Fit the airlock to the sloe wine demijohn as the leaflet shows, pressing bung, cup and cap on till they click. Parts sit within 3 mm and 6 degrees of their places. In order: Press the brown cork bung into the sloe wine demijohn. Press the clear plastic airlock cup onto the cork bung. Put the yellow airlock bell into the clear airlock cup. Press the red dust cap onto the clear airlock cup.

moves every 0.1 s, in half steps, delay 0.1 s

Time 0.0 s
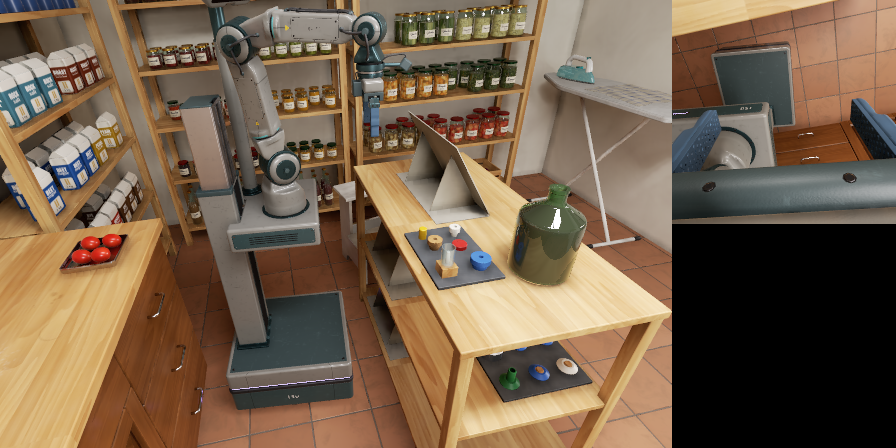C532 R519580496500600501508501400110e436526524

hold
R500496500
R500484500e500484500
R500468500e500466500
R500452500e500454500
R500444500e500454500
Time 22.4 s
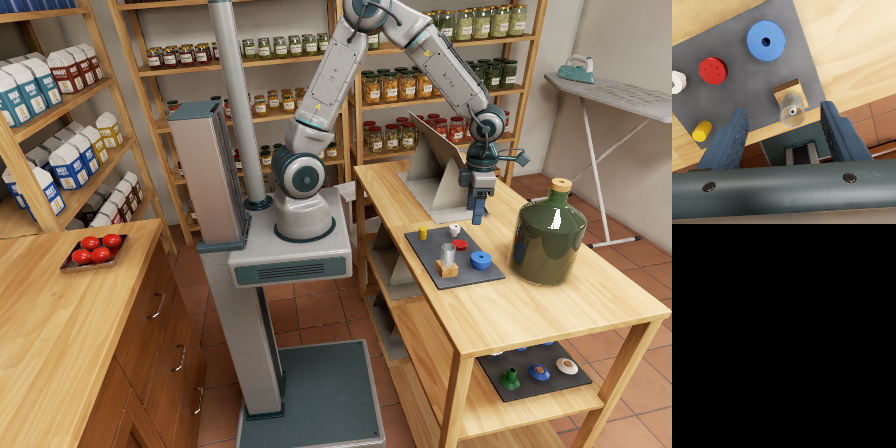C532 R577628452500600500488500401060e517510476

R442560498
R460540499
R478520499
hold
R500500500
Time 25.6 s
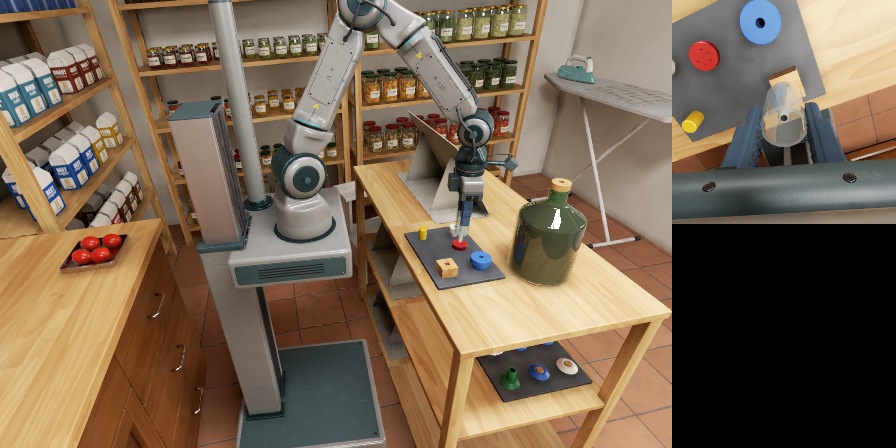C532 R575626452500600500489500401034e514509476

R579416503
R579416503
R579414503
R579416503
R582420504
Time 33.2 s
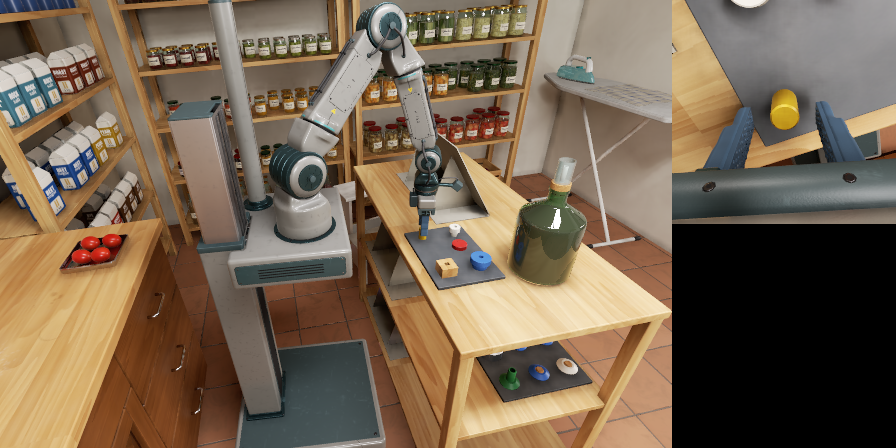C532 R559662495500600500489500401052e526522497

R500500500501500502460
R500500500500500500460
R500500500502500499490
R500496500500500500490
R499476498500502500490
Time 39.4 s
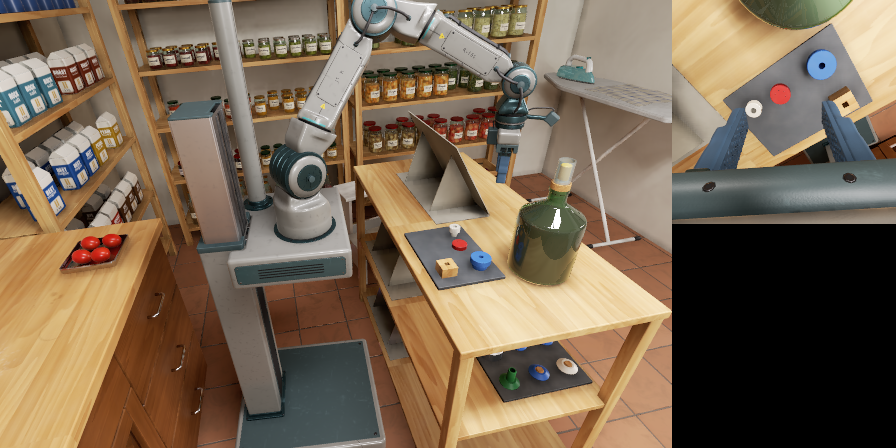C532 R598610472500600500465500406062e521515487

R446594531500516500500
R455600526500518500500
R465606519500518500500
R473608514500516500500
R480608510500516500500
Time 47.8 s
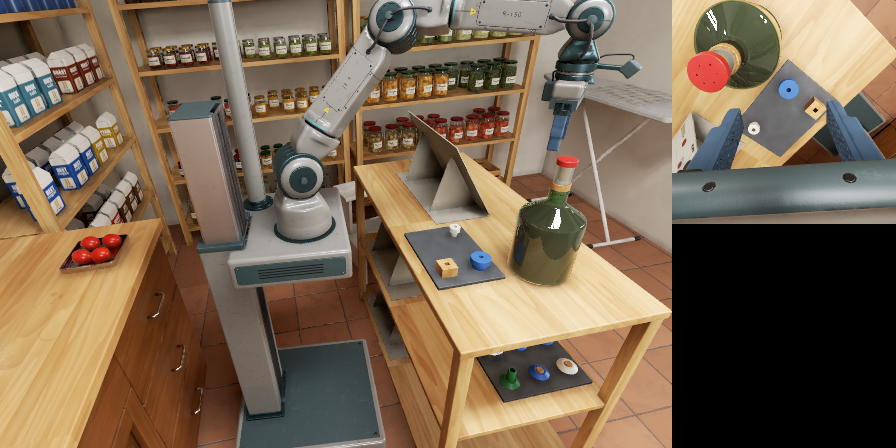C532 R611576440500600501442501418070e531519474

R479496485
hold
hold
hold
hold
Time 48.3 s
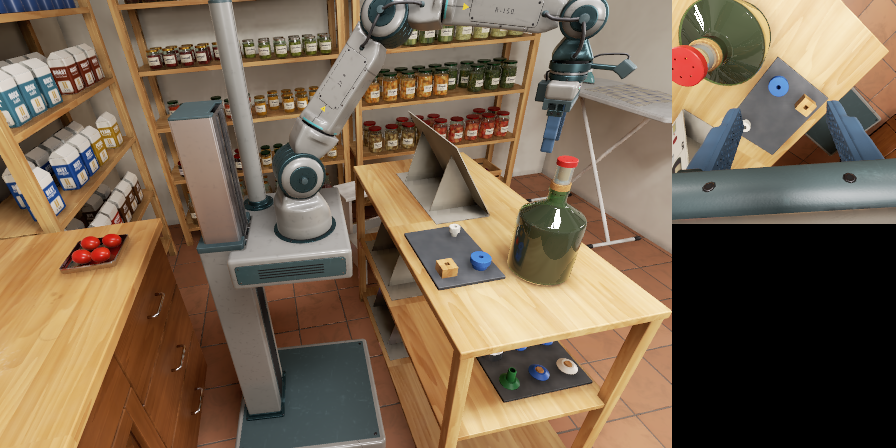C532 R607575437500600500442500418070e527516473

hold
hold
hold
hold
hold
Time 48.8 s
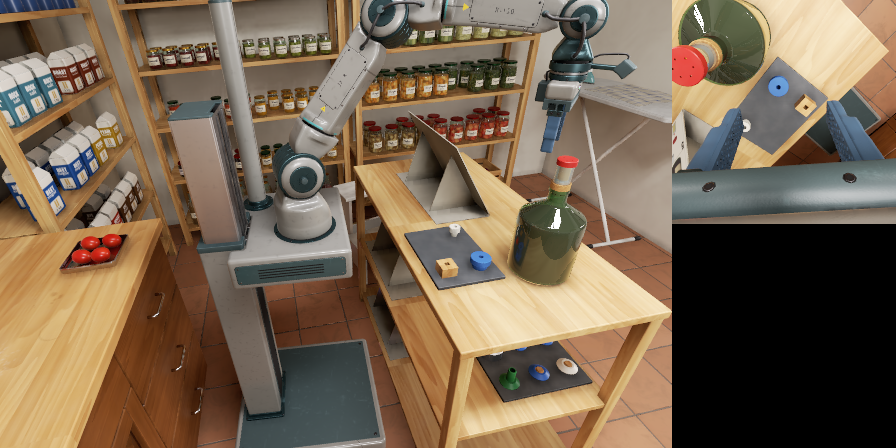C532 R607575437500600500442500418070e527516473

hold
hold
hold
hold
hold
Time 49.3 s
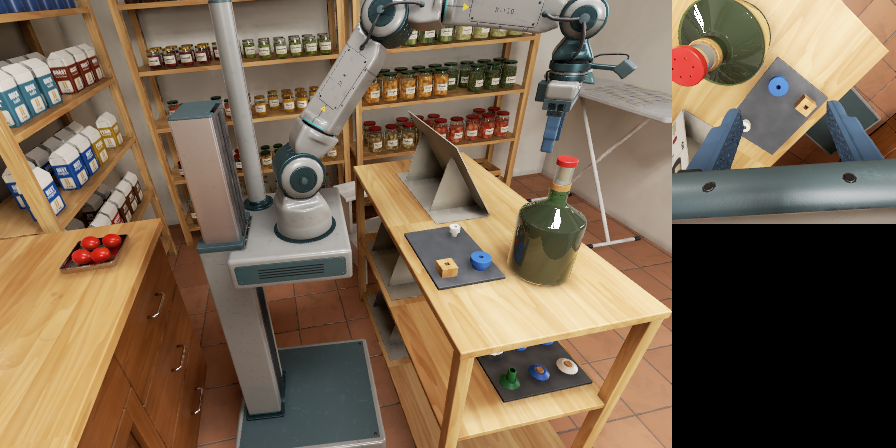C532 R607575437500600500442500418070e527516473

done
